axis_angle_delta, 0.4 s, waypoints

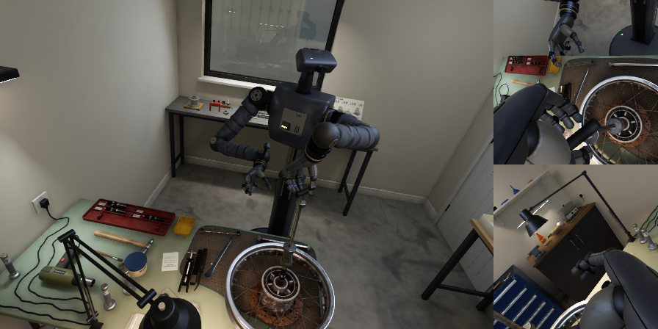R 501 45 443, 57 78 -26, 81 -59 0, 75, tips 15 2 124, 24 92 126, 6 92 125, -10 41 65, -22 39 59. L 619 251 620, 15 31 -94, 41 84 34, 33, tips 16 -23 124, 21 -71 126, 4 -70 125, -12 -69 121, -29 -70 110. Base. Camera 1359 403 1157, -75 -38 -54, -51 85 11

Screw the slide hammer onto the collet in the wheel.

right position: 0.0 0.0 0.0; gripper: 7.5; thumb: 0.0 0.0 0.0; index: 0.0 0.0 0.0; middle: 0.0 0.0 0.0; ring: 0.0 0.0 -0.1; little: 0.0 0.0 0.0
left position: 0.0 0.0 0.5; rotation: 0.28 0.73 0.63 0.1; gripper: 3.5; thumb: -0.1 0.0 0.0; index: 0.0 -0.2 -0.1; middle: 0.0 -0.1 0.0; ring: 0.0 -0.3 0.0; little: 0.1 -0.4 0.0
base: 0.0 0.0 0.0
